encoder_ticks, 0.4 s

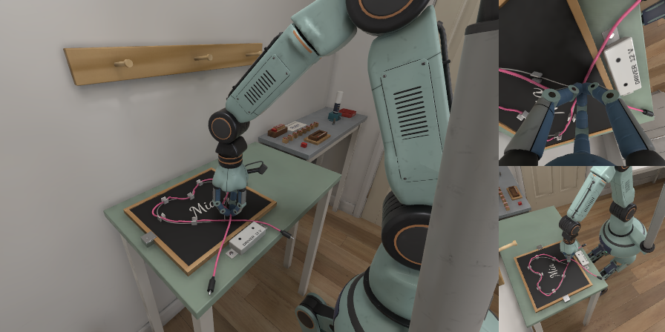R joints -14 6 121 -4 42 -106, 357 87 832, -1 0 -100, -54 84 0, 0, tips 0 -5 147, 5 3 148, -10 6 148. Torso joints 129. Base. Camera -10 448 1271, 56 -66 -50, -75 -66 3
1894,2118,3428,1999,2524,839,0,0,-5,147,5,3,148,-10,6,148,129,0,0,2048

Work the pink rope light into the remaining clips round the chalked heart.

1907,2131,3418,2031,2535,802,37,0,21,129,-26,-15,118,24,-14,119,129,0,0,2048
